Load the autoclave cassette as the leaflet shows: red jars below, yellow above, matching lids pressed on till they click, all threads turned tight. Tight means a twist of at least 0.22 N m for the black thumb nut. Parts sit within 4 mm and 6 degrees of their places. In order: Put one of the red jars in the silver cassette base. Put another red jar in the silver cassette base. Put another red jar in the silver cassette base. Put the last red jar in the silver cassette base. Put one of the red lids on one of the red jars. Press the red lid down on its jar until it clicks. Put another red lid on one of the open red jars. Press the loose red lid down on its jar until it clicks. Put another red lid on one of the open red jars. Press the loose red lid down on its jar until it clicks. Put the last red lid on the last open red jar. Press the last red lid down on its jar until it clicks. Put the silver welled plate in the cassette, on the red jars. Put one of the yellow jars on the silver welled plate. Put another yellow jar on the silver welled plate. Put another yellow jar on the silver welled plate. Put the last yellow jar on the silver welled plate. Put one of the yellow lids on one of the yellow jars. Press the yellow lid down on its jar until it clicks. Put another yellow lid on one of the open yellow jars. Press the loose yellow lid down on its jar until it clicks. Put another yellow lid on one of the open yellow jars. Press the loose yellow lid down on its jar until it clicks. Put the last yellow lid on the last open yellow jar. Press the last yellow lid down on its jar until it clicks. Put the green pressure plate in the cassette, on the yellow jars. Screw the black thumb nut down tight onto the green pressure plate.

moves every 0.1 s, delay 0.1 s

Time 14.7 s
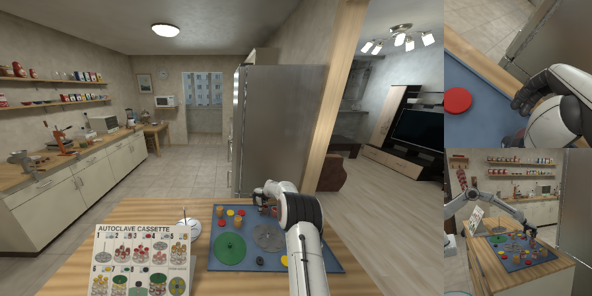C522 R564693452499600501497499600048t521532677i533603678m509601678r486557594l469556585e553582328

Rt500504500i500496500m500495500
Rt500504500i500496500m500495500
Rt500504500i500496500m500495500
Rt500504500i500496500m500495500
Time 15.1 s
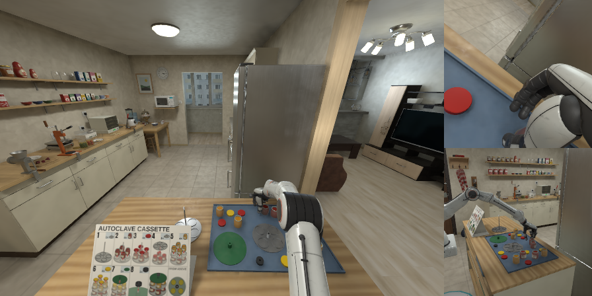C522 R564693452499600501497499600037t522537677i533597678m509594678r486557594l469556585e553582328

R500492499t500492500i500506500m500509500
R500482499t500487500i500511500m500515500
R500472499
R500468499
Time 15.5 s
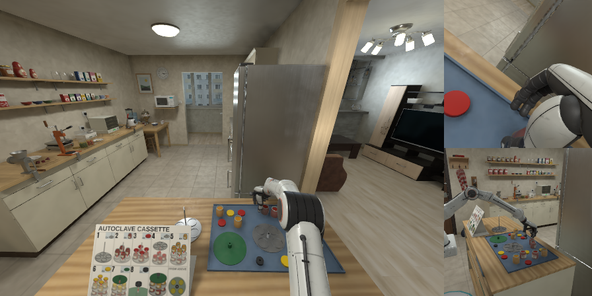C522 R564688452499600501497499600054t522529677i533604678m509604678r486557594l469556585e553581327

R500472499
R500483499
R500493499
R500498499
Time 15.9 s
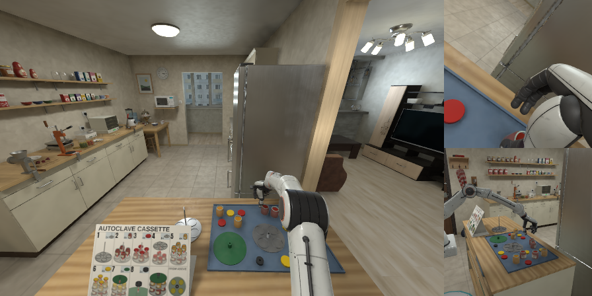C522 R564678452499600502497498600059t522526677i533606678m509607678r486557594l469556585e552577324

R500499499
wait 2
R506501499
R513503498
R522505498
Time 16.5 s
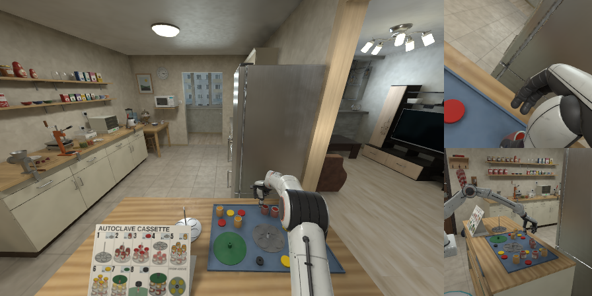C522 R564679452499600501497499600059t522526677i533606678m509607678r486557594l469556585e553577324

R528506499500501500500
R526506499
R516504499
R507501499
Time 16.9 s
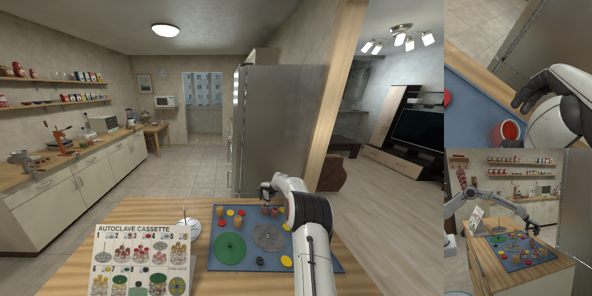C522 R575682452499600501498499600059t522526677i533606678m509607678r486557594l469556585e557580325

hold
hold
R499505498
R499510498501500499500
